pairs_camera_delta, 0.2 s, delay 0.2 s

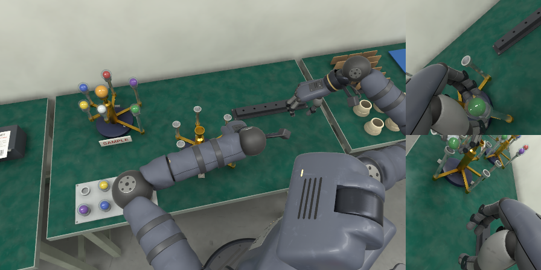R 334 -78 1003, 0 54 84, -100 -5 3, 37, tips 15 21 124, 24 73 125, 6 73 125, -10 41 66, -22 39 59. L 112 30 952, -1 53 85, 20 83 -52, 34, tips 15 -22 124, 24 -71 125, 6 -70 125, -10 -43 56, -22 -42 51. Base. Camera 1008, 1 -53 -85

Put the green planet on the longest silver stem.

R: position x=-1 y=+0 z=+0 grip=-1 thumb thumb_x=+0 thumb_y=+1 thumb_z=+0 ring ring_x=+0 ring_y=+0 ring_z=+0 little little_x=+0 little_y=+0 little_z=+0 | L: position x=-1 y=+3 z=+4 rotation rx=+0.2 ry=+0.2 rz=-0.1 grip=+5 thumb thumb_x=+0 thumb_y=+3 thumb_z=+0 index index_x=+0 index_y=-3 index_z=+0 middle middle_x=+0 middle_y=-3 middle_z=+0 ring ring_x=+0 ring_y=+0 ring_z=+0 little little_x=+0 little_y=+0 little_z=+0 | base forward=+0 left=+0 turn_left=+0.0
